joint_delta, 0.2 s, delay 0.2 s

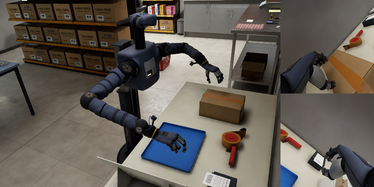R joints 50 88 -68 101 74 -5 11, 573 -447 958, 50 11 -86, 84 19 51, 30, tips 15 25 124, 24 71 125, 6 69 125, -10 40 65, -21 39 59. L joints 10 75 -15 136 40 -51 44, 479 267 983, 33 -9 -94, -91 25 -34, 70, tips 15 -5 124, 21 -90 125, 4 -90 125, -13 -90 122, -28 -92 108. Torso joints 680. Base. Camera 979 -1222 1786, -54 68 -49, 81 58 -9

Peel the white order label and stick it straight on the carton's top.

R353328545307568829346501t500499500i499498500m500500499r500500501l500500500 L501500500500501500500501t501499501i500500500m500500500r500501500l500500500 B500500500
